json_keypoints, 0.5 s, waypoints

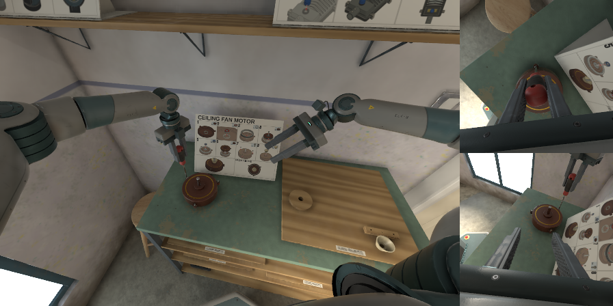R 511 -297 1150, 13 77 -62, 99 -17 0, 60. L 695 21 1047, 0 0 -100, 59 -80 0, 33. Base. Camera 133 -27 1584, 68 -21 -70, -29 -96 0
{"right": {"points": [495.2, -390.2, 1224.5, 471.5, -290.6, 1150.1, 550.7, -304.2, 1150.1]}, "left": {"points": [695.5, 21.3, 1166.9, 710.9, 0.2, 1046.8, 679.6, 42.6, 1046.9]}, "base": [0.0, 0.0, 0.000]}

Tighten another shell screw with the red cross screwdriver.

{"right": {"points": [495.6, -390.5, 1224.2, 471.9, -290.9, 1149.8, 551.1, -304.5, 1149.7]}, "left": {"points": [695.0, 19.5, 1166.7, 685.7, -0.3, 1046.8, 702.7, 39.0, 1046.6]}, "base": [0.1, -0.1, 0.000]}
